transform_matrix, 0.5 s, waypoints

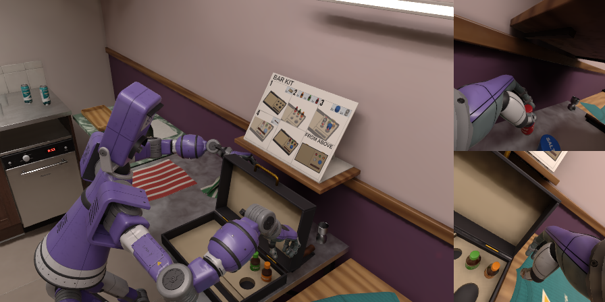R 528 -378 189, 0 0 -100, 98 20 0, 29, tips 15 25 124, 21 69 126, 4 69 125, -12 69 122. L 675 159 143, 16 -78 -61, -97 -2 -22, 10, tips 15 -35 124, 21 -57 124, 4 -63 126, -13 -58 121. Base. Camera 31 -1184 1077, 32 82 -48, 93 -36 0
right matrix: -0.200 0.980 -0.001 0.528 0.980 0.200 0.001 -0.378 0.001 0.000 -1.000 0.189; gripper: 0.029; thumb: 0.015 0.025 0.124; index: 0.021 0.069 0.126; middle: 0.004 0.069 0.125; ring: -0.012 0.069 0.122
left matrix: -0.160 -0.974 0.159 0.675 -0.631 -0.023 -0.776 0.159 0.759 -0.225 -0.611 0.143; gripper: 0.010; thumb: 0.015 -0.035 0.124; index: 0.021 -0.057 0.124; middle: 0.004 -0.063 0.126; ring: -0.013 -0.058 0.121
base: 0.000 0.000 0.000

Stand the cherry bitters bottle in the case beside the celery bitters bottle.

right matrix: -0.200 0.980 -0.001 0.528 0.980 0.200 0.000 -0.378 0.000 -0.001 -1.000 0.189; gripper: 0.028; index: 0.021 0.069 0.125; middle: 0.004 0.068 0.125
left matrix: -0.299 -0.954 0.027 0.560 -0.646 0.182 -0.742 0.187 0.703 -0.240 -0.670 0.178; gripper: 0.000; thumb: 0.015 -0.048 0.119; index: 0.021 -0.050 0.122; middle: 0.005 -0.054 0.122
